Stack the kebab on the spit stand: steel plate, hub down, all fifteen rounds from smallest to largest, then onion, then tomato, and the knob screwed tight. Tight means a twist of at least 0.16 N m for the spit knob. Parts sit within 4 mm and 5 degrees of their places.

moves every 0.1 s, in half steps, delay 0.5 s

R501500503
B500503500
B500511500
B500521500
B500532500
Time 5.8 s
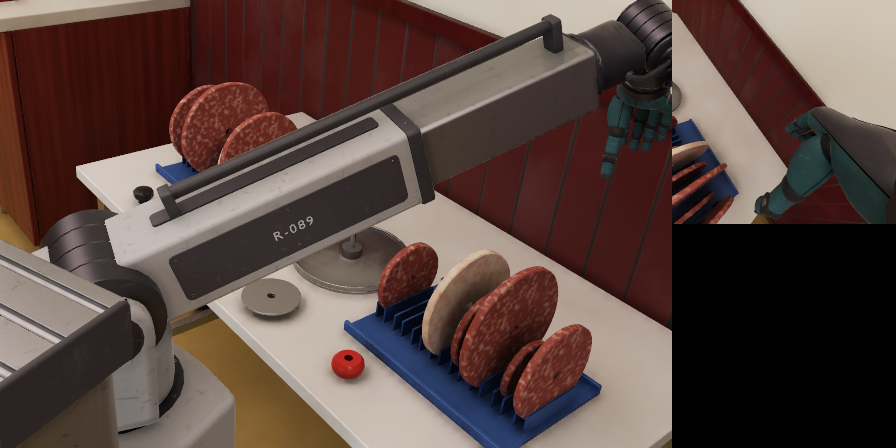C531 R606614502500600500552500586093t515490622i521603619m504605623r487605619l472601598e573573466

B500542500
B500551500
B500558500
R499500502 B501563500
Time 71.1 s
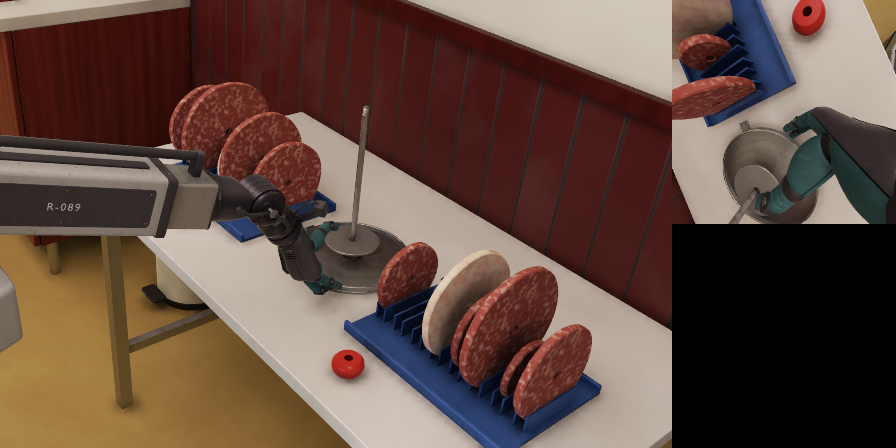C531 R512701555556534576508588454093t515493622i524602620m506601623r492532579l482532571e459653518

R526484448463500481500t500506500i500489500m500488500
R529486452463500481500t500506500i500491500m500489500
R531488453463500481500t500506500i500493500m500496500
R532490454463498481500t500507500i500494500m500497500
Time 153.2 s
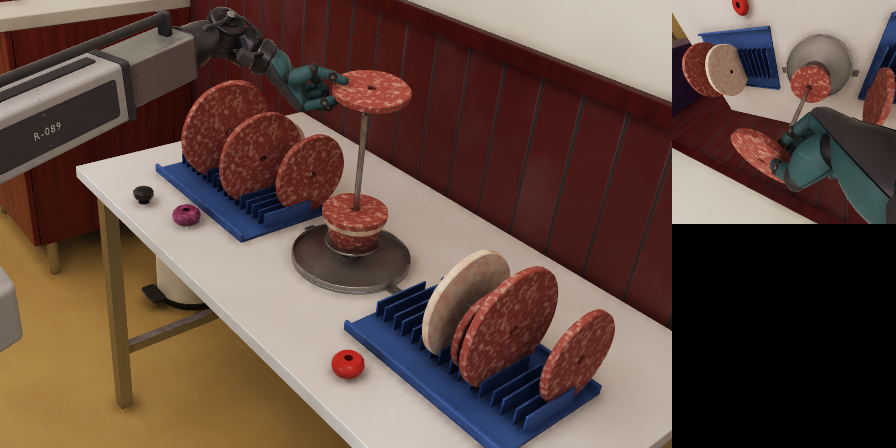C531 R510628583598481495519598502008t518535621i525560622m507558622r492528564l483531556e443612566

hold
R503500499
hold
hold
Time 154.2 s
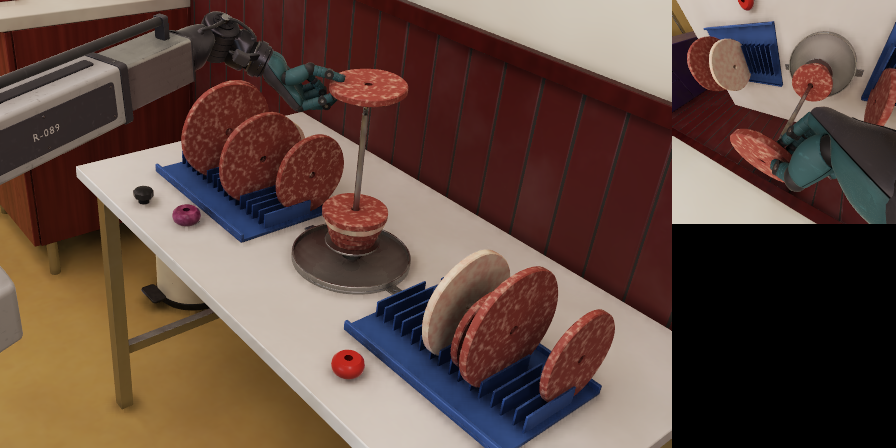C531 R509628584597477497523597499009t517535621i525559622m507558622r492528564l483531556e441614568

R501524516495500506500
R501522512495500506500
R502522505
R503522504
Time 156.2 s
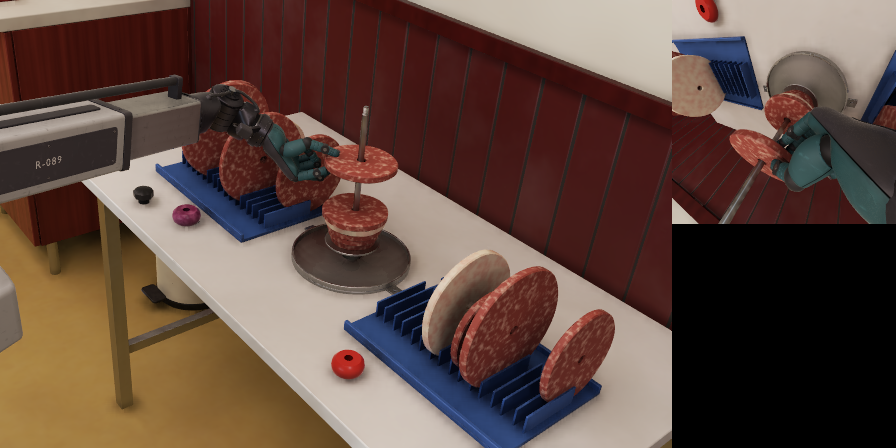C531 R509669587599485497515599496009t517535621i525559622m507559622r492528564l483531556e443643572

hold
hold
R497508501502500510500t499514495i498493498m499492497r500500499
R493514501501500521500t501500500i501500500m499500500r500501500
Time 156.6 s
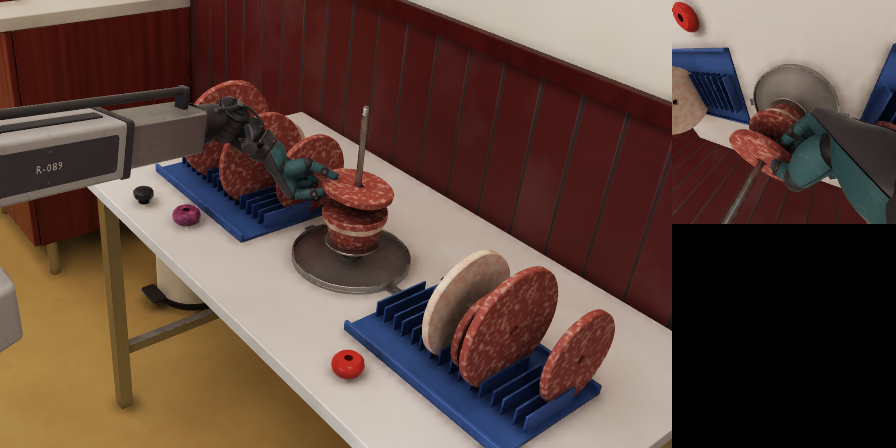C531 R509679587600496497504600496009t516535621i525559622m507559622r492528564l483531556e445648573

R488512501501502530500t500499500i500501500m500501500r499500500
R486506502502502532500r500500499
R481504502502500523500t500500499i500501500m501500499r500500499
R479506501501500512500t500499500m500501500
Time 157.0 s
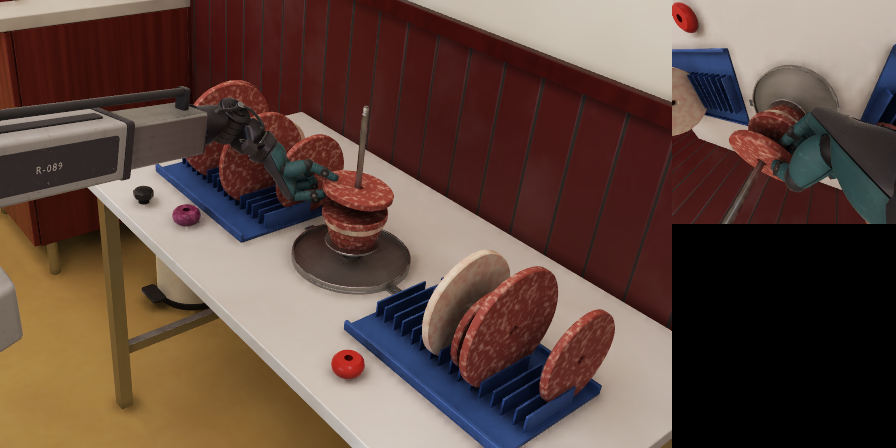C531 R509680587600497497503600496009t515535621i524559622m507559623r492528564l483531556e446649573

R479508501500500504500t500495500i500504500m500505500r500500501l500500501
R481510502t500493501i500508500m500508500r500500505l499501504
R479508503i499509500m500508499r499501510l500500505
R479502503t499497500i499507499m500504499l500500509
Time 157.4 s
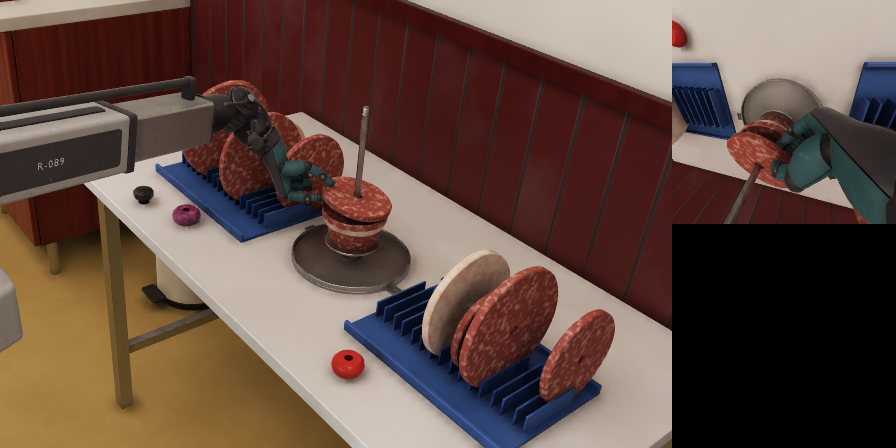C531 R507683587598517496483598497013t516533622i524562623m506561623r492529564l483531557e449644573

R487500500i499501500m499500500r500502508l500501507
Ri500497501l500501507
Ri500496501m500499501l500501505
Rr500501501l500500504
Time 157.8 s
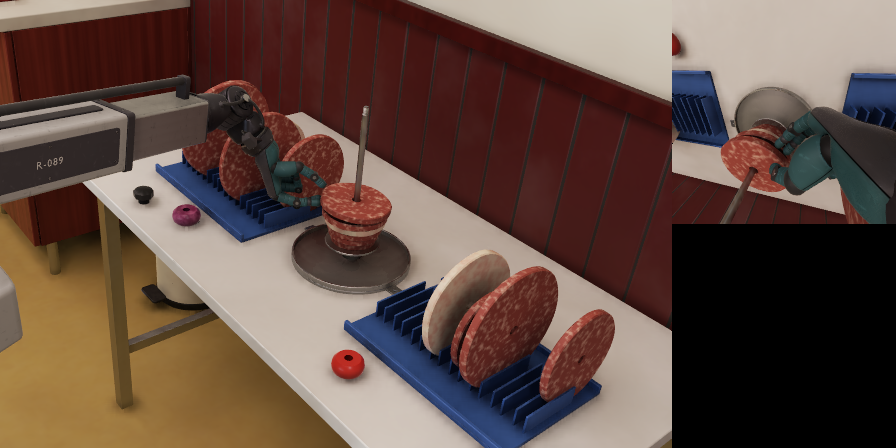C531 R502685587598520496480598497024t516529622i525568623m507568623r492529567l482531559e446643573

hold
Rt500496501i500505500m500502500r499501501
Rt500485503i500517500m500511502r499504515l500501505
Rt500473502i498528498m499523502r497522535l497509522
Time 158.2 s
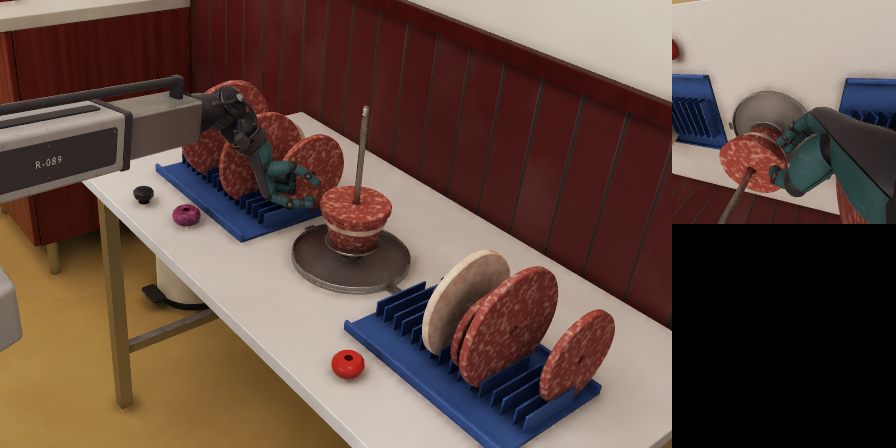C531 R499685587598520496480598497028t515527622i524570623m506569623r492530577l482532568e443643573

Rt500469500i497529496m498531500r496554542l492540534
Rt500476498m498526498r496566527l491558526
Rr499552508l493559507
Ri500503499r500524498l495534495
Rr501510497l499515494
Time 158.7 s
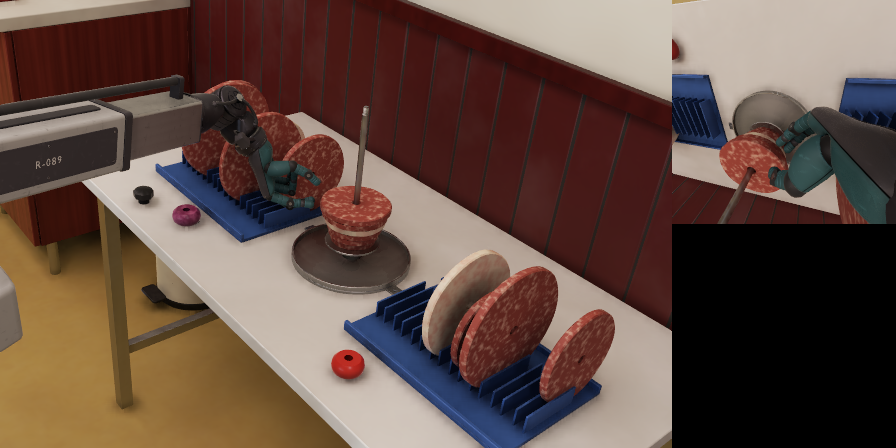C531 R499685587598520496480598497035t515523623i524574624m506572624r491532581l482532571e444643573

R500502496t500501500i500498501m500499500r500503498l500501500
R497508479506502505500t500505500i500495502m500495500r500498499l500495503
R498514454515502510500t500509500i500492503m500491500r500493500l500494503
R505516424524504514500t500511500i500491503m500489500r500490500l500494503
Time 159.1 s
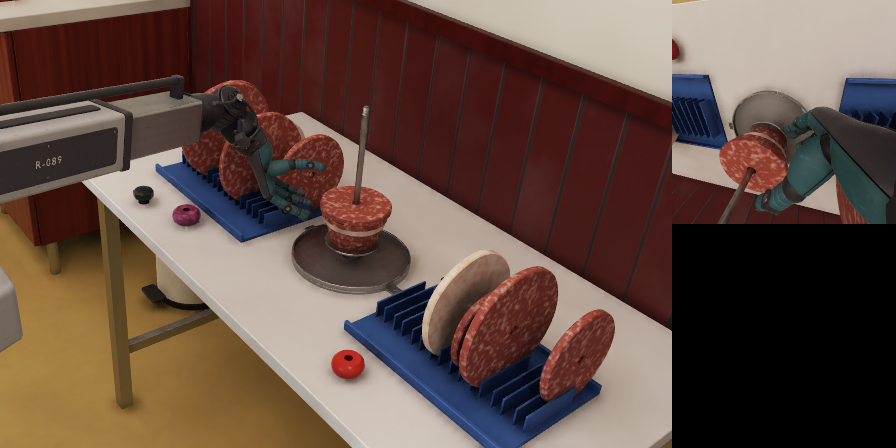C531 R499685587598520496480598497093t515492623i521602619m504604623r487595622l473586605e444643573

R515518400529506517500t500510499i500490502m500489499r500489500l500494503
R527514390534508517500t500510500i500489502m500489500r500489500l500493503
R536512390535508515500t500510500i500489501m500489500r500489500l500491503
R542508391533510514500t500509500i500489500m500489500r500489500l501491503
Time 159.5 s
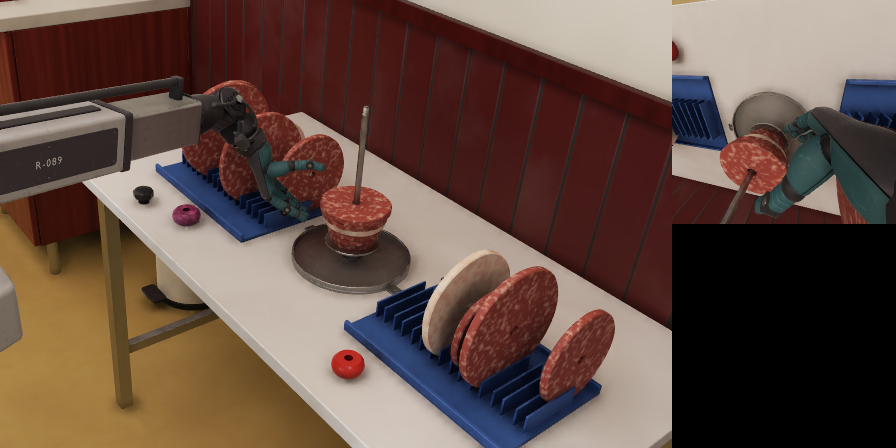C531 R499685587598521496479598497093t515491622i521602620m504605623r487604619l472599600e444643571

R544506392532510512500t500507500i500491500m500489500r500489500l501490502
R544504395533512510500t500506500i500491500m500489500r500489500l500490502
R546504396533512510500t500506500i500491500m500489500r500489500l500490501
R548506397531512509500t500507500i500494500m500495500r500495500
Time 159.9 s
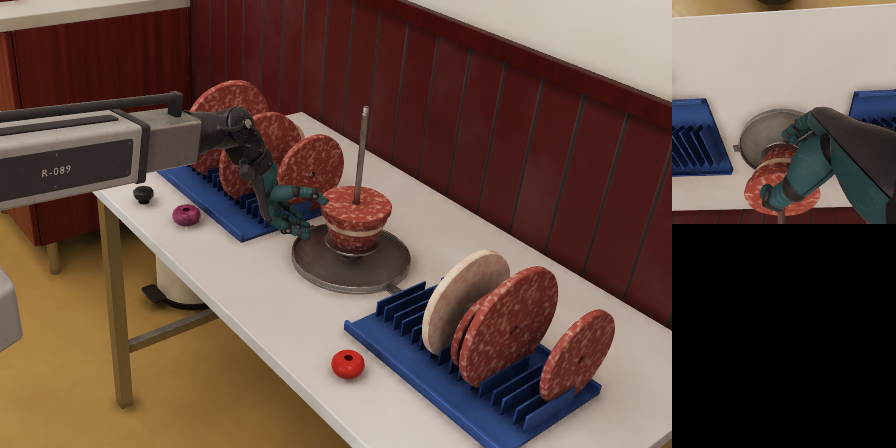C531 R502689567594533498468593519070t515504622i521589623m504590623r487590620l472589604e448642547

R549506395531512509500t500508500i500495500m500496500r500496500
R549506395531512509500t500508500
R548506397532512507500t500502499i500496500m500497500
R550506397534514508500t501512496i500492498m500495498
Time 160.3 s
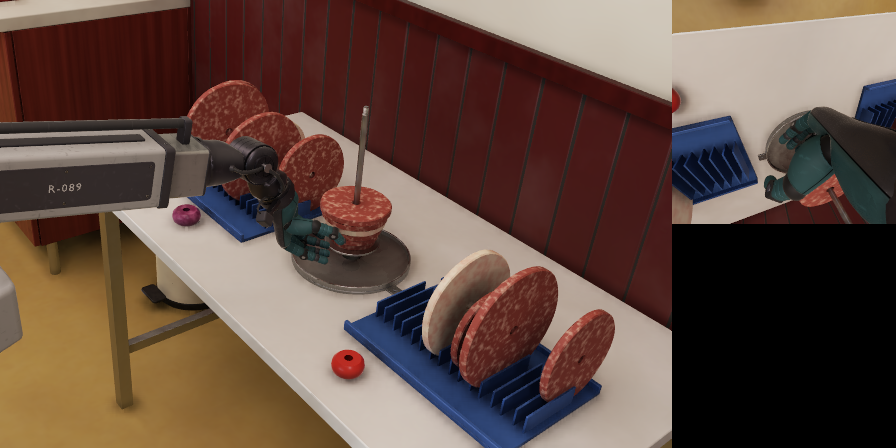C531 R510691544591542500462582544047t515514622i521576623m504576623r487577620l473577607e456641521

R554504397534514508500t500503500i500500499m499500500
R557504401535512506500i500503500
R560506405534512504500i500505501m500502501
R561506419529512504500
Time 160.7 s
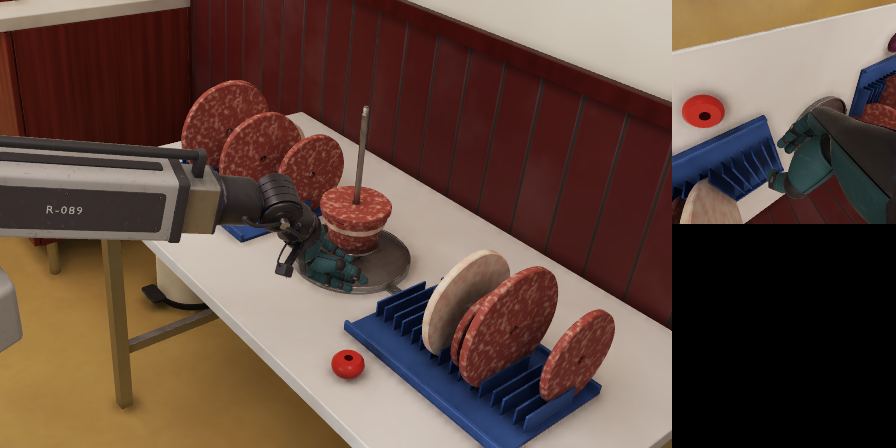C531 R519692524588548503461568562033t515521622i521570623m504570623r487570620l472571608e466642496

R558506438526510502500t500499500
R547504461520508501500
R532502476513506500500
R516502490
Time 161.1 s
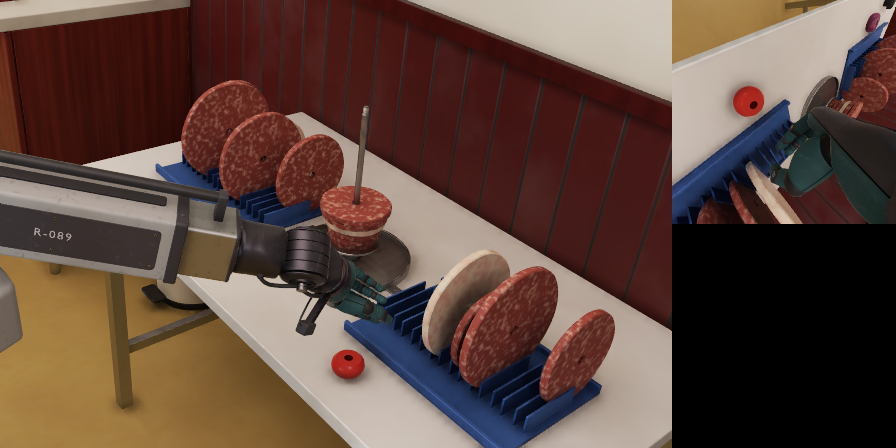C531 R532693500585552508465545582024t515528622i521567622m504568623r487569620l473571608e476646472

hold
R501500503500500500500
hold
R503500504
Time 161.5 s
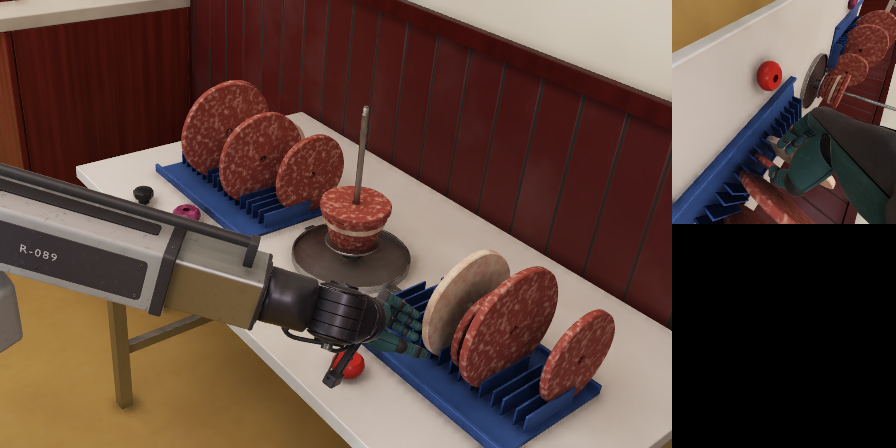C531 R544694486585552512470527592027t515527622i521569623m504568623r487569620l473571608e487652456

R513502509
R523504516
R529506519
R526506520
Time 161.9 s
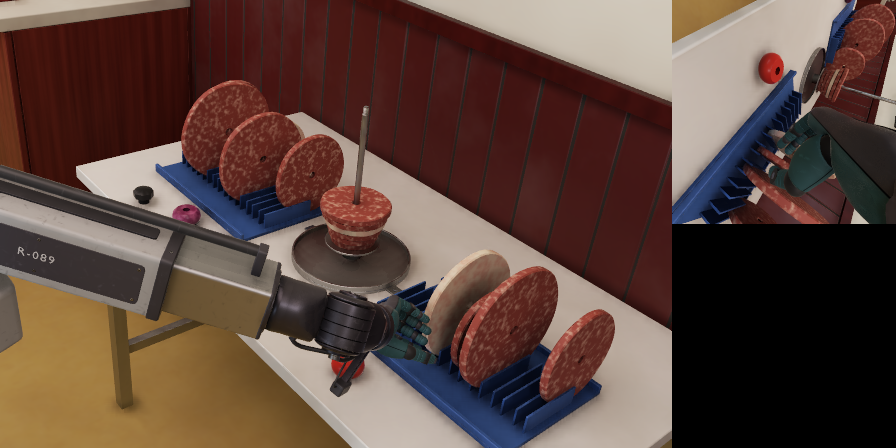C531 R546695485585552513471524593027t515526622i521569623m504568623r487569620l473571608e488653455

R523504521
R523504521
R525506522
R525506522
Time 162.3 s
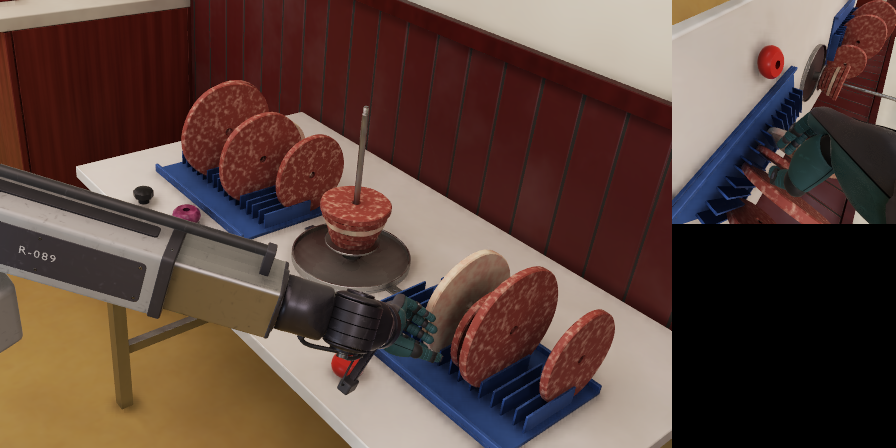C531 R549695487585552513471524593027t515526622i521569623m504568623r487569620l473571608e491653456

R525504522
R523504521
R524504519
R524504519
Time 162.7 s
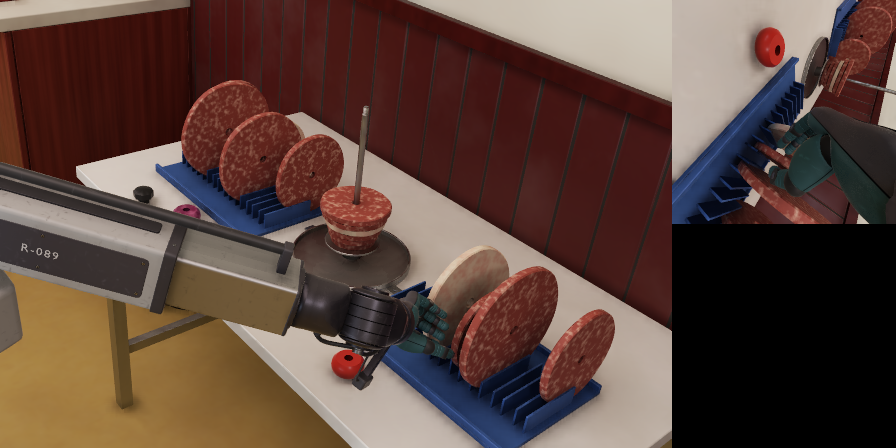C531 R554696490585552513471524593027t515526622i521569623m504568623r488568619l473571608e496654459

R523504521
R520504519
R512502511
hold
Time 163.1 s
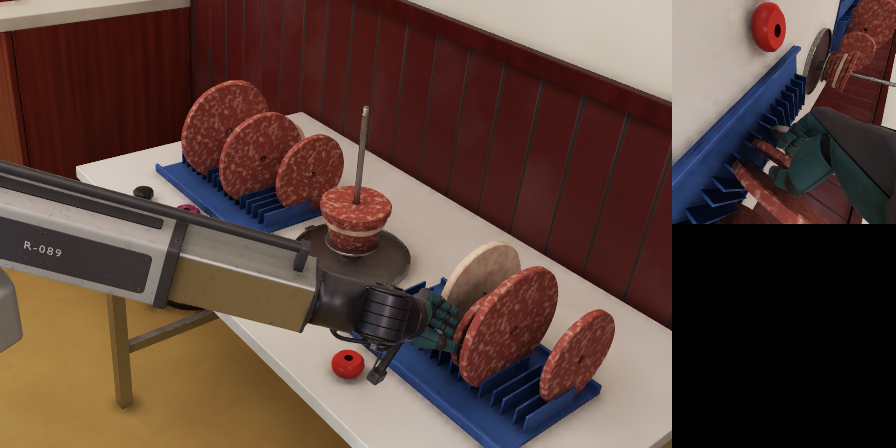C531 R558697494585552513471524593027t515526622i521569623m504568623r487569620l473571608e501655462

hold
hold
hold
hold
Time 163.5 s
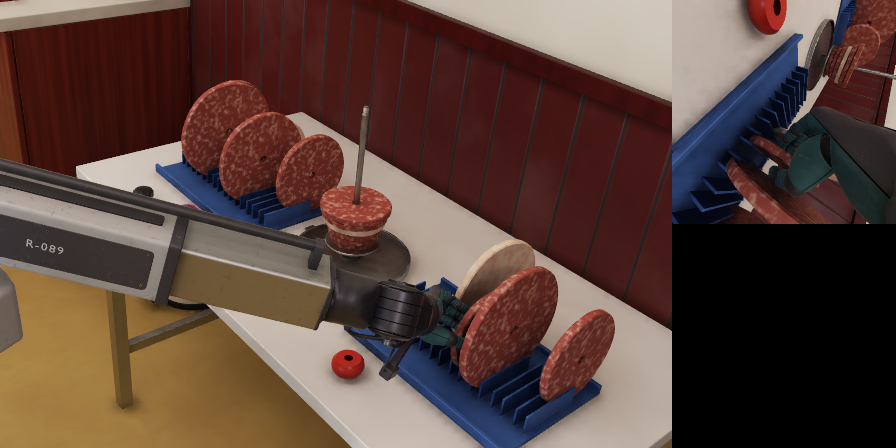C531 R563698498585552513471524593027t515526622i521569623m504568623r487569620l473571608e506656465

R497500505
hold
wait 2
Rt500504500i500496500m500496500r500496500l500495500
Rt500505500i500494500m500495500r500494500l500494500
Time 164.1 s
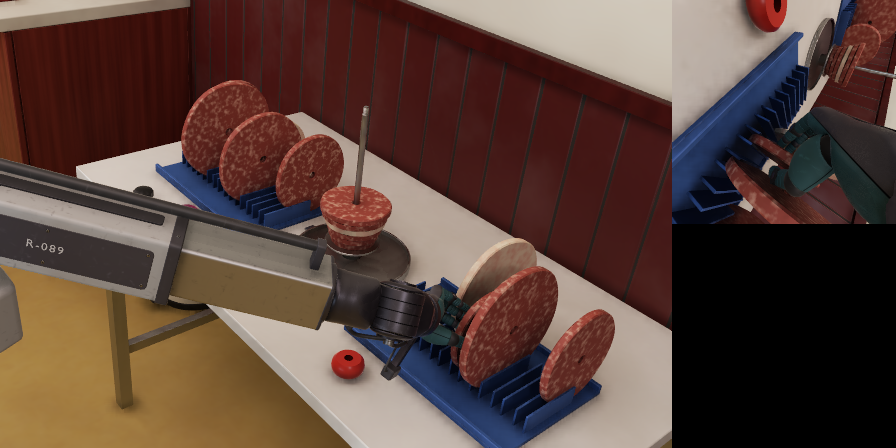C531 R564698498585551513471524593027t515526622i521569623m504568623r487569620l473571608e507656466

Rt500505500i500494500m500495500r500494500
Rt500505500i500494499m500495500r500494500l500496500
Rt500505500i500495499m500495500r500494500l500496500
Rt500502500i500499500m500495500r500494500l500496500
Rt501507498i500498500m500498499l500496500
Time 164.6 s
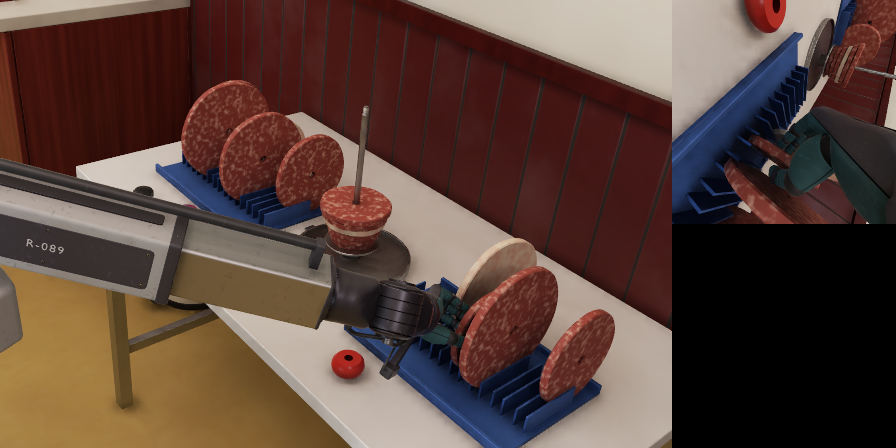C531 R563698498585551513471524593026t515527622i521568623m504568623r487568620l472570608e506656466

Rt502521491i499491498m500495497r500496499
Rt504533483i499483495m500492496
Rt505535481i499482494m500490495r501496498
Rt505535481i499480493m501488495r501492497l500499500
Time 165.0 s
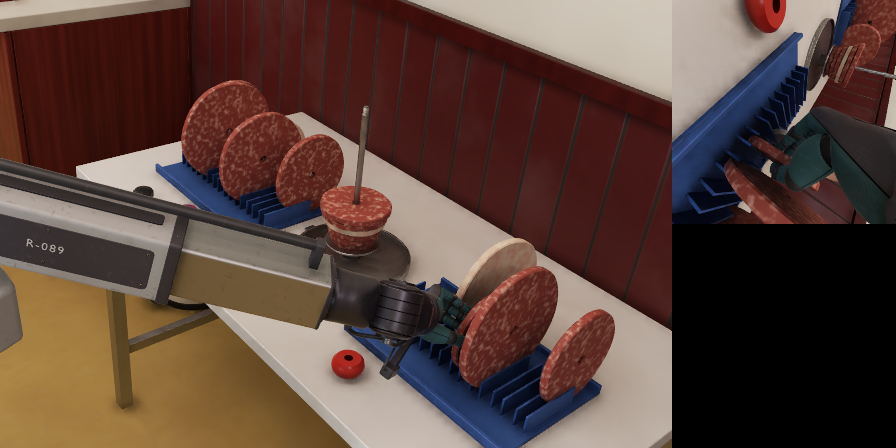C531 R563698498585551513471524593015t515532623i521561623m504561623r487560620l472562608e506656466

Rm501488495r501492497l500498500
Ri500480493r501493497
hold
hold
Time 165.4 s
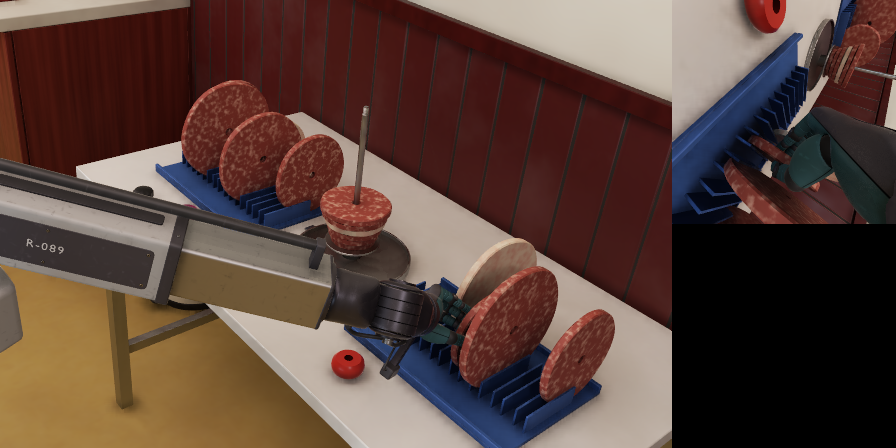C531 R563698499585552513471524593011t515534622i521560622m504561623r487559620l472559608e506656466

R497494496502498501500
R491486491504494504500
R482474482508486506500
R476466477512480508500
R473460473513476509500
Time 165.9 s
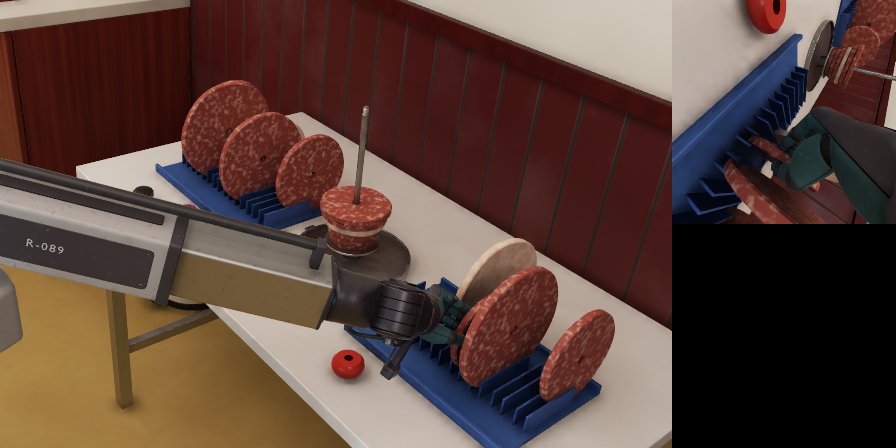C531 R563698499584552514470524592011t515535622i520560622m504561623r487558620l472557608e507656466

R471458474512476511500t504533482r501494498
R468454475510482507500
R467448477505490503500
R464432486491502491500t503530484i500477492m500488495
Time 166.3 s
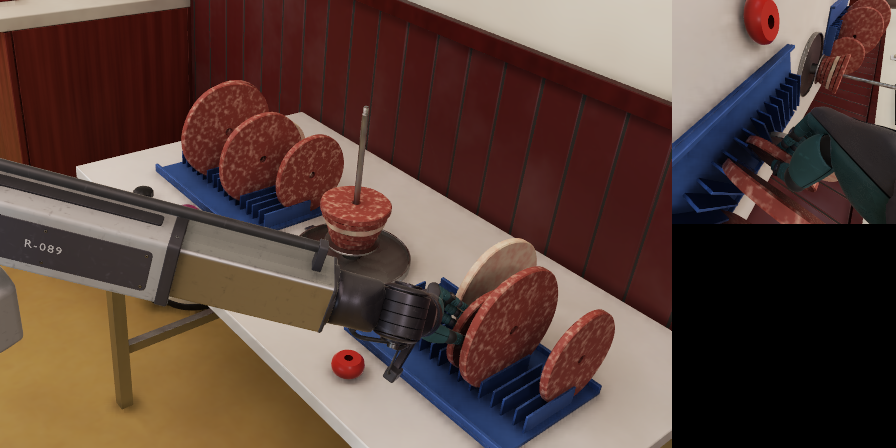C531 R561696497582554520464520591010t516535621i520560622m504560623r488559620l472557608e507654462

R467414494479510480500
R469408509472514472500
R475408523467514468500t499532482i491482493m501490495r500493497
R474416543465508467500i490485494
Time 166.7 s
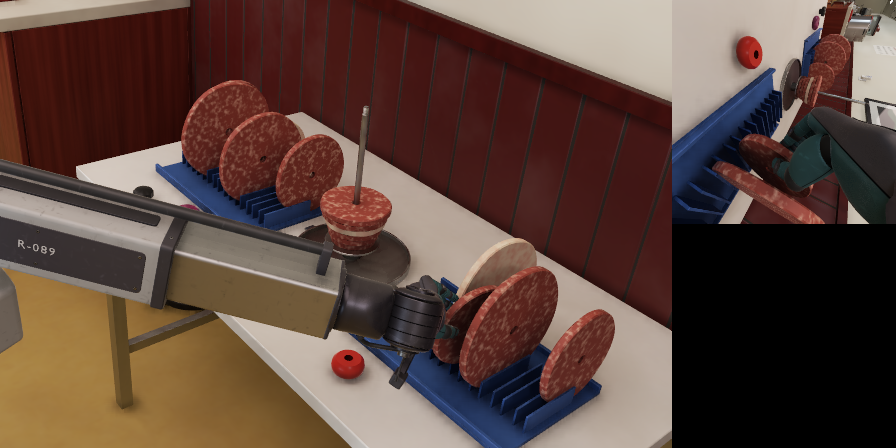C531 R555687491574556537450510586008t516537620i520561623m504560623r488558619l472557608e509648451

R470418559464504466500
R466428572464498468500i495480493m500491496r501496498
R463438582465494471500t499530484i498477492
R464448589465492471500
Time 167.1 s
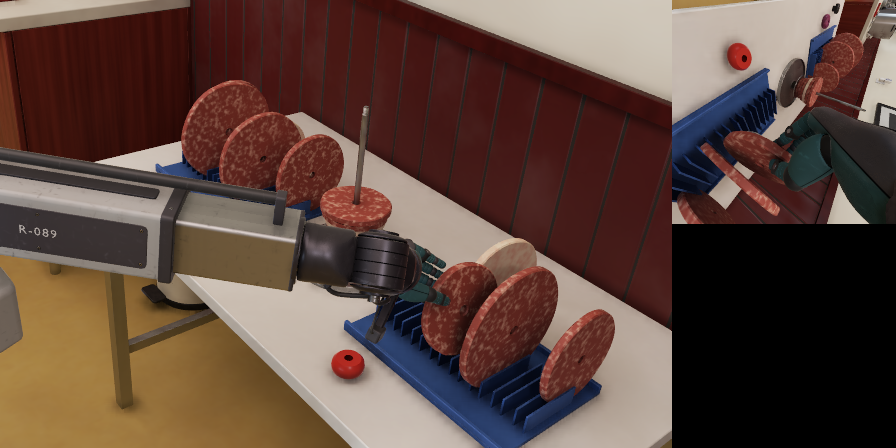C531 R549671489582551527456526586008t519535622i530557622m504559623r488559620l472557608e496633454

R464454594466490469500
R463460595469488469500t500533481i492482493r500496498
R462464597469486469500t501536480i492486494
R462468597470486467500
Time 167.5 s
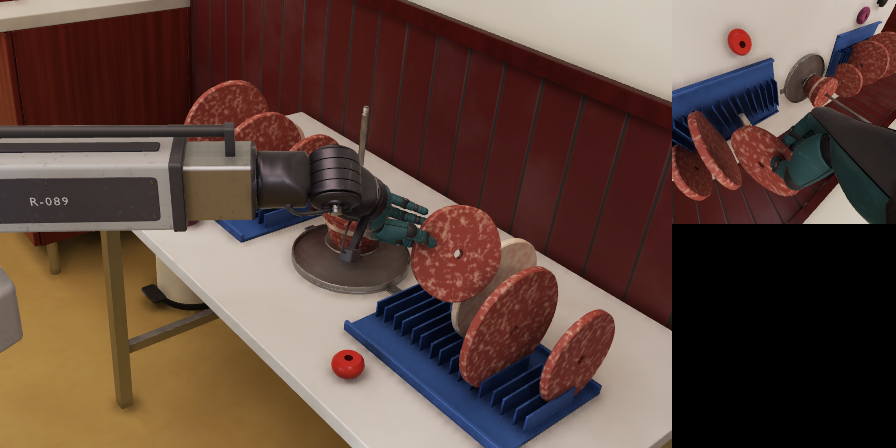C531 R542652501593534512469560574008t518538621i522562623m504559622r488555618l472557608e481618471

R463470595470486467500t502533482i498481493r500498499
R462474597471484465500
R462476597471482465500
R463480595472482463500
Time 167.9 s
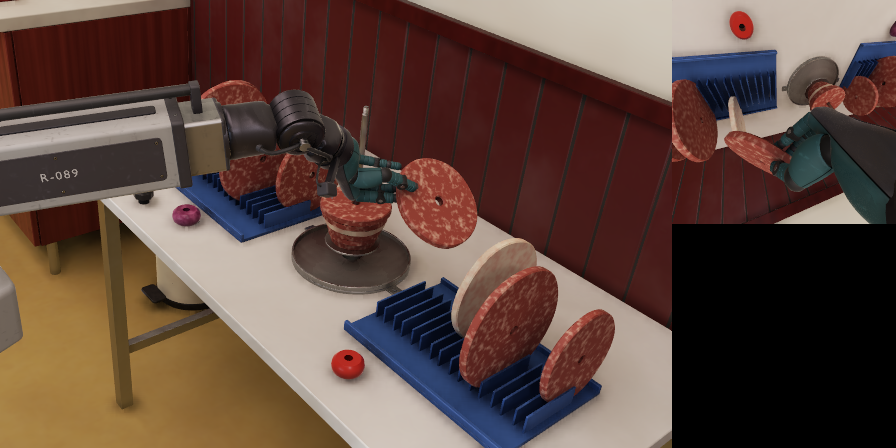C531 R534642521598516513479581555009t516534622i524558622m504558622r488558619l472557608e469612491

R463482595472482463500
R464484594472482463500
R464486589473482464500i499478492m501489495r500499500
R467488578478484469500
